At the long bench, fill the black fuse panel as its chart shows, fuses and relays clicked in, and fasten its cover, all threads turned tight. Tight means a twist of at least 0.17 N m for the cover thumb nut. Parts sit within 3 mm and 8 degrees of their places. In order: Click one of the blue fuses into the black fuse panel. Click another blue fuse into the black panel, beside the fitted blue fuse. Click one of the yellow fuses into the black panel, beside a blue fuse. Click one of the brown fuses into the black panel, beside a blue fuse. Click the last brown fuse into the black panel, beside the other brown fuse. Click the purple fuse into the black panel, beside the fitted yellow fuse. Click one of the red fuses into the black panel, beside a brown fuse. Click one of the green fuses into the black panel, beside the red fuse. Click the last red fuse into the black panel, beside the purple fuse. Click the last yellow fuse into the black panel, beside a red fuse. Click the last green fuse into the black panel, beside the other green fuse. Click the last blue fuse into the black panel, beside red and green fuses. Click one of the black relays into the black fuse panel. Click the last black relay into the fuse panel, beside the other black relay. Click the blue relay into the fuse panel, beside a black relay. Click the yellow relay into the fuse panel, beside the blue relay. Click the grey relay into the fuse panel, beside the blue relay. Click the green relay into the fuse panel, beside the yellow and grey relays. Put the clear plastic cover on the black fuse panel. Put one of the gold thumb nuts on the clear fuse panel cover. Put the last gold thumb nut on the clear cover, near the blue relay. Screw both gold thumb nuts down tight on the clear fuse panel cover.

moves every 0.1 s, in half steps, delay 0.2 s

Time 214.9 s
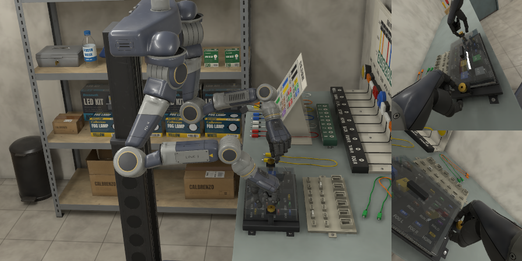C525 R544740610500600500600500498015t517526624i516569626m506543574r490540566l478539560e441697610 L560740687500600500472500596014t512473624i515432625m506457574r490460566l478461559e488711736

R496502454i499496499 L457502483500484502500i502508499
R497500460i499492498 L461500479502482500500i502512499
R521498477i499491498 L487500464502482500500t500500501i501512499
R552498498i500498500 L518500451500482500500i500504500
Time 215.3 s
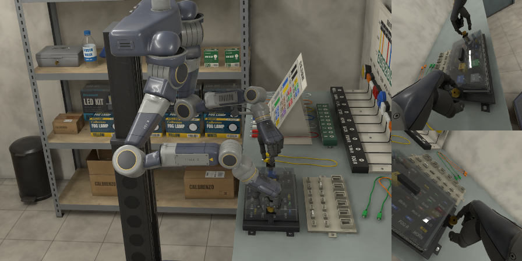C525 R544740603500600500600500498017t515526624i515571626m506543574r490540566l478539560e440694607 L553741684500600500459500591018t515475624i515427626m506457574r490460566l478461559e482712746

R545500516i500501501 L537500471498482500500i500499500
R521500529 L538500503500482500500
R501498536 L531500521500482500500
R495496542 L529498527500482498500t495498499i499499500
